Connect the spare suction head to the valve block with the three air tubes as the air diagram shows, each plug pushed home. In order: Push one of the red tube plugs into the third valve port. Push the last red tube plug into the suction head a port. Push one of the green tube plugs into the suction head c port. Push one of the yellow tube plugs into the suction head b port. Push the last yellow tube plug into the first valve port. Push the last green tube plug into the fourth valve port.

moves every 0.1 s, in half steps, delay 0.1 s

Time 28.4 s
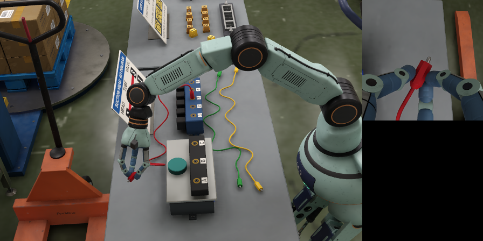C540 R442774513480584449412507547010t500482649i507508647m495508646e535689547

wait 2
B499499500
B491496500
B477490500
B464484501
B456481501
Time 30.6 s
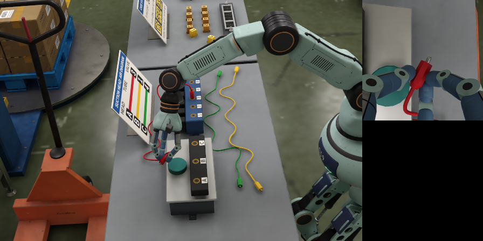C540 R467773529480586453409500540010t500482649i507508647m495508646e560688563

R509490492525476514500
R509490492525476514500
R509490492525476514500
R510490490525476514500
R510492490525476514500
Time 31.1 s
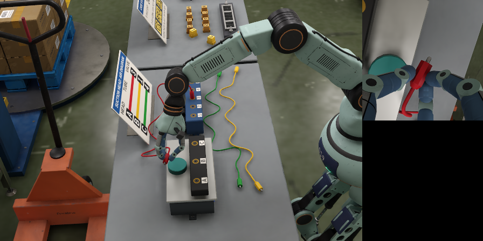C540 R469771527476592470403481517010t500482649i507508647m495508646e564684558

R510490490525476514500
R512492489525476514500
R510490490525476515500
R512492489525476514500
R512492488525476514500
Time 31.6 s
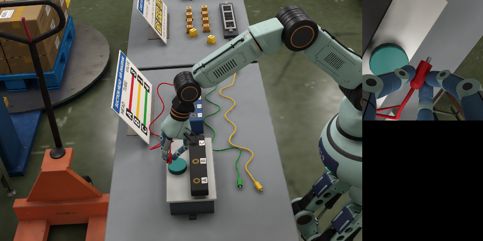C540 R472769525468594486406467488010t500482649i507508647m495508646e570679553

R512492488525476514500
R514494487525476514500
R514494487523476514500
R514494487523476514500
R516494487525476514500
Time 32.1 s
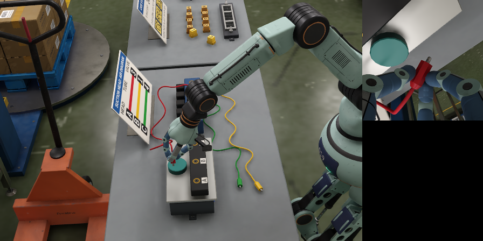C540 R475767522458591499417461459010t500482649i507508647m495508646e576675550

R516494487525476515500
R516496487525476515500
R516496487525476514500
R518498486525476514500
R518498486525476514500
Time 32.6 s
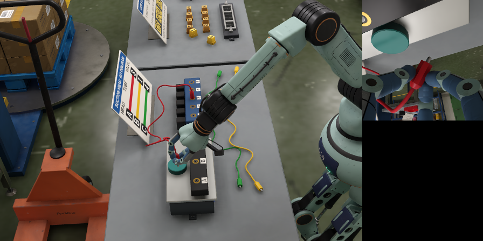C540 R479765519444583509435464433010t500482649i507508647m495508646e581672547

R518498486525476514500
R518500488525476514500
R518502488523476514500
R518502488523476514500
R518502488525474514500
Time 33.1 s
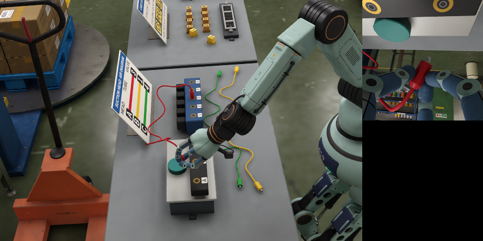C540 R483765515432572513457475413010t500482649i507508647m495508646e585670545

R520502488525476514500
R520504488525476515500
R518508488525476514500
R522512490523476514500
R525516491521480512500
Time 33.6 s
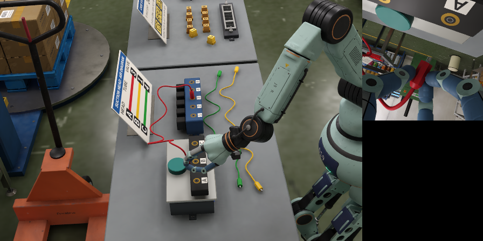C540 R488766512420559512481493402010t500482649i507508647m495508646e588669543

R523524492512488508500
R515530495
R507522497
hold
hold
